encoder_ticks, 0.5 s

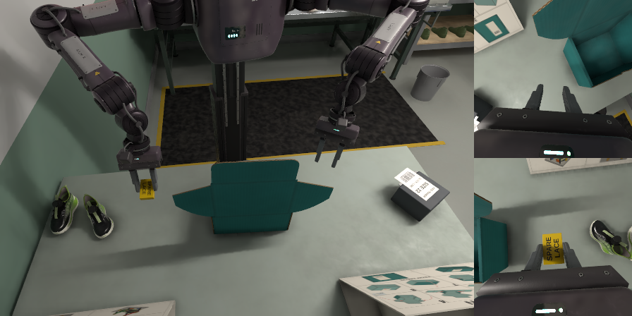R joints 73 88 -90 118 -59 -21 125, 433 -395 162, 34 -7 -94, -19 -98 1, 39. L joints 90 50 -99 107 -60 -9 103, 520 134 201, 28 -25 -93, -68 -74 0, 39. Torso joints 873. Base. Camera 974 -271 839, -63 18 -75, 28 96 -1
2884,3051,1018,3392,1382,1806,3473,39,3069,2613,920,3270,1370,1949,3217,39,873,0,0,2048

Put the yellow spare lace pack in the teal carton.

2954,2844,980,3427,1247,1778,3695,36,3069,2613,920,3270,1371,1949,3217,39,874,0,0,2048
